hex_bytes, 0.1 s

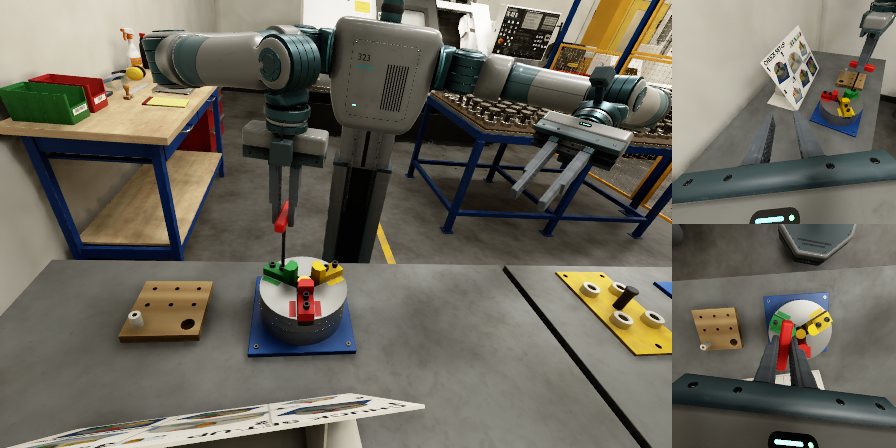R -57 332 499, 0 100 0, 100 0 -10, 17. L 343 215 458, -63 54 -55, -66 0 75, 32. Base. Camera 567, 7 56 83, 99 -12 0

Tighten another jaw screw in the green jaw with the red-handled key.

8008008007FE7F55CAFFF800800800800800800BF0800800800
